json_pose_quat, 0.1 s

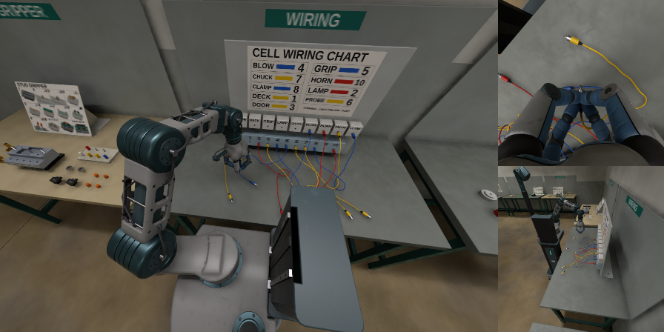R 51 -372 133, -9 5 -100, 13 -99 -6, 6, tips 0 -10 154, 8 0 153, 0 15 155, -15 0 155. Base. Head -83 52. Camera -51 88 735, 7 -62 -78, -99 -12 0
{"arm": {"position": [0.051, -0.372, 0.133], "rotation": [0.027, -0.996, -0.068, 0.041], "gripper": 0.006, "thumb": [0.000, -0.010, 0.154], "index": [0.008, 0.000, 0.153], "middle": [0.000, 0.015, 0.155], "ring": [-0.015, 0.000, 0.155]}, "base": [0.000, 0.000, 0.000], "head": [-1.450, 0.902]}

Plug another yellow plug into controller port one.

{"arm": {"position": [0.048, -0.392, 0.137], "rotation": [0.000, -0.994, 0.103, 0.025], "gripper": 0.000, "thumb": [0.000, 0.005, 0.144], "index": [-0.015, 0.000, 0.136], "middle": [0.000, -0.013, 0.135], "ring": [0.013, 0.000, 0.136]}}
